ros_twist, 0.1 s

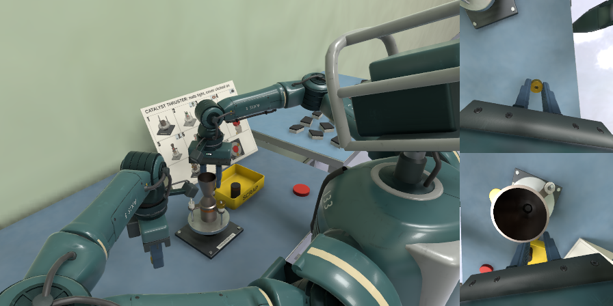R 494 -53 136, 0 0 -100, 84 54 0, 28. L 385 230 158, 1 1 -100, -87 49 0, 22. Base. Camera -29 497 672, 55 -67 -50, -77 -64 0

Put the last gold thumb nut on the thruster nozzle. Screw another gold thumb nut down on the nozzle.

right_twist: {linear: {x: -0.013, y: 0.014, z: -0.001}, angular: {x: -0.06, y: 0.02, z: 1.07}}
right_gripper: {position: 0.027}
left_twist: {linear: {x: 0.000, y: 0.000, z: 0.000}, angular: {x: 0.00, y: 0.00, z: 0.00}}
left_gripper: {position: 0.012}
cmd_vel: {linear: {x: 0.000, y: 0.000}, angular: {z: 0.00}}
